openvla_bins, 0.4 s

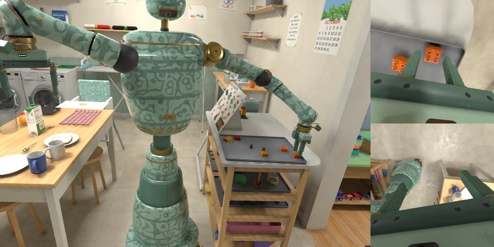R -451 -94 679, -5 93 37, -94 9 -34, 110. L 602 148 1230, -5 92 39, -5 39 -92, 46. Base. Camera 610, 5 -93 -37

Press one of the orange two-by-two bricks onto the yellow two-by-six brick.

128 128 128 128 128 128 255 127 140 133 128 128 128 107 128 128 128
